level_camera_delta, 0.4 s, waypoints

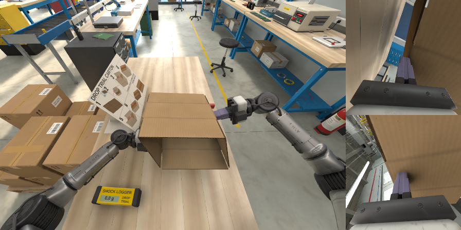R 177 389 326, -95 29 -9, 30 93 -21, 0. L -63 531 285, 99 12 1, 11 -97 23, 0. Base. Head -12 50. Camera 624, 0 77 64, 100 0 0

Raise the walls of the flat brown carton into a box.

R496509525437515527500 L511465463438494485501 B500500500 E500500
